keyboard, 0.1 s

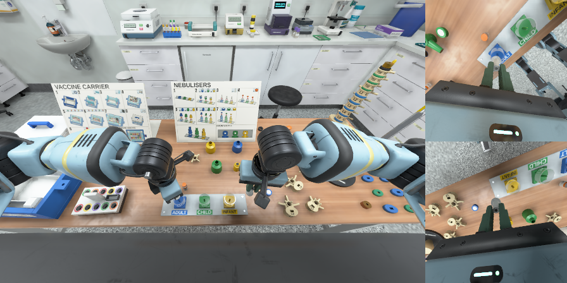R 126 437 173, -3 100 0, -99 -3 10, 13. L -129 474 172, 0 100 0, 52 0 -86, 13. Base. Head 0 50. Camera 592, 0 77 64, 100 0 0

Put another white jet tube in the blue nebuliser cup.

R> x4 L> f1 x3
